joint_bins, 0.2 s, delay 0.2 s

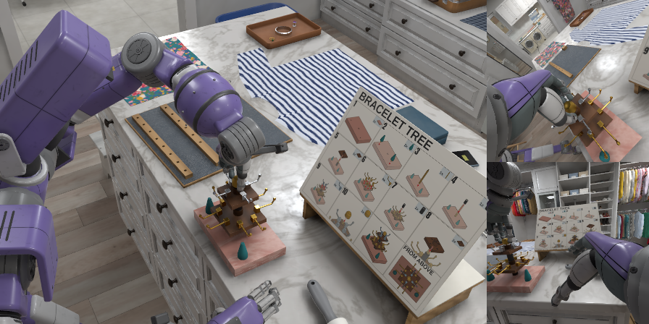R joints 19 64 9 120 -78 35 -172, 474 -220 1041, 20 74 -64, 91 11 41, 96, tips 15 -12 123, 21 106 124, 4 106 125, -13 107 122. L joints 147 6 -118 79 110 -109 154, 508 73 1091, 0 0 -100, 8 -100 0, 30, tips 15 -24 125, 24 -69 125, 6 -69 125, -10 -40 66. Torso joints 428. Base. Camera 388 -826 1904, 11 76 -64, 99 -15 0

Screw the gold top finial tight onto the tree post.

128 128 128 128 128 128 128 255 128 128 128 128 128 128 128 128 128 128 128 128 128 128 128 128 128 128 128 47 128 127 128 128 131 128 128 130 128 128 128 128 128 128 128 128
